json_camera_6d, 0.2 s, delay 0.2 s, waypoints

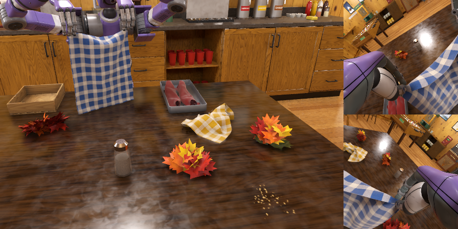R -379 -312 1010, 3 92 39, 58 31 -76, 0, tips 16 43 123, 22 56 125, 4 54 124, -12 50 121. L -198 -368 1125, 3 92 39, -37 -35 86, 0, tips 16 -45 122, 21 -57 125, 5 -53 124, -13 -52 121. Base. Camera 1258, 0 -90 -44
{"right": {"position": [-0.379, -0.312, 1.010], "rotation": [0.817, -0.252, 0.518, 0.575, 0.306, -0.759], "gripper": 0.000, "thumb": [0.016, 0.043, 0.123], "index": [0.022, 0.056, 0.125], "middle": [0.004, 0.054, 0.124], "ring": [-0.012, 0.050, 0.121]}, "left": {"position": [-0.198, -0.368, 1.125], "rotation": [-0.927, 0.169, -0.335, -0.374, -0.349, 0.859], "gripper": 0.000, "thumb": [0.016, -0.045, 0.122], "index": [0.021, -0.057, 0.125], "middle": [0.005, -0.053, 0.124], "ring": [-0.013, -0.052, 0.121]}, "base": [0.000, 0.000, 0.000]}

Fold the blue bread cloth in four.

{"right": {"position": [-0.365, -0.284, 1.001], "rotation": [0.812, -0.257, 0.525, 0.583, 0.303, -0.754], "gripper": 0.000, "thumb": [0.017, 0.059, 0.115], "index": [0.020, 0.044, 0.121], "middle": [0.005, 0.050, 0.123], "ring": [-0.012, 0.050, 0.121]}, "left": {"position": [-0.185, -0.340, 1.116], "rotation": [-0.924, 0.175, -0.340, -0.381, -0.356, 0.853], "gripper": 0.001, "thumb": [0.018, -0.057, 0.116], "index": [0.020, -0.046, 0.121], "middle": [0.005, -0.051, 0.122], "ring": [-0.013, -0.052, 0.121]}, "base": [0.000, 0.000, 0.000]}
